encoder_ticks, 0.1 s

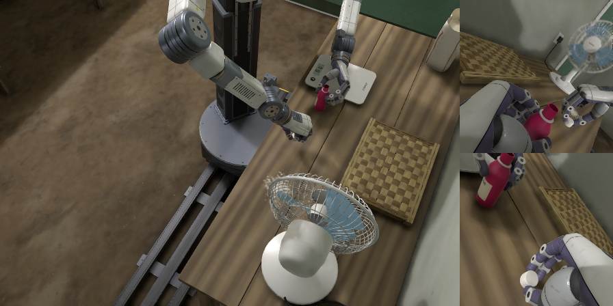R joints 92 29 -140 98 -108 5 -166, 488 -82 45, 0 0 -100, 37 93 0, 15, tips 15 32 124, 24 64 125, 6 59 125, -10 40 61, -21 40 54. L joints -15 39 -35 108 28 8 71, 396 75 73, 22 -94 -27, -97 -21 -8, 29, tips 16 -25 124, 21 -69 125, 4 -70 125, -12 -68 122, -28 -66 109. Torso joints 782. Base. Camera 1139 -620 1199, -50 23 -84, 43 90 0
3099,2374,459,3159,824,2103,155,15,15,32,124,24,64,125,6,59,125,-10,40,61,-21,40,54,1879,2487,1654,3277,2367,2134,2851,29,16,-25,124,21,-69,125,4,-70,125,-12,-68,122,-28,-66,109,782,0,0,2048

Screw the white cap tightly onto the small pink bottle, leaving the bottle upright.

3227,2337,389,3233,769,2074,295,0,16,42,121,23,56,123,6,55,123,-10,40,59,-21,40,52,1876,2488,1658,3283,2368,2129,2850,15,15,-40,120,21,-59,123,4,-65,124,-12,-64,121,-27,-66,109,780,0,0,2048
